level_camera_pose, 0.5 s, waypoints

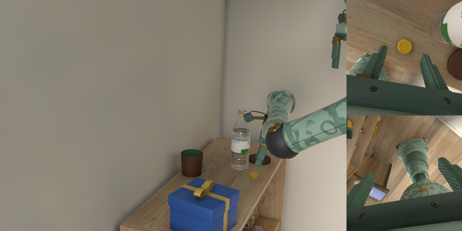R 552 218 1315, 0 100 0, 94 0 34, 110. L 288 545 1332, -27 96 6, 23 0 97, 58. Camera 1663, 0 28 96, 100 0 0
R638554579500600500594500534110 L572636583473596506523500597058

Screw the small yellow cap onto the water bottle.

L570650584473596506523500597058
